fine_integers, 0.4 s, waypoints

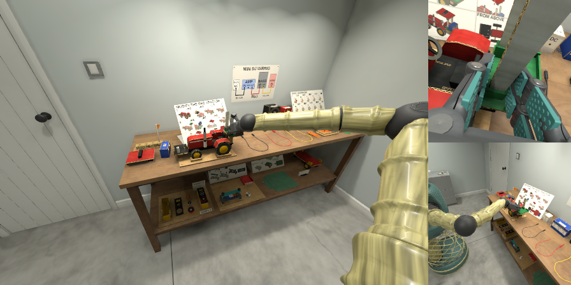R 872 -396 160, 84 -2 -55, -2 -100 1, 26. Base. Head -19 30. Camera 136 -30 549, 82 -28 -51, -33 -95 0
87183,-39615,15982,27479,-239,14861,2638,0,0,0,-3313,5309

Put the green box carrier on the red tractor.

87113,-39650,15124,27482,-239,14842,2275,8,1,2,-3292,5313
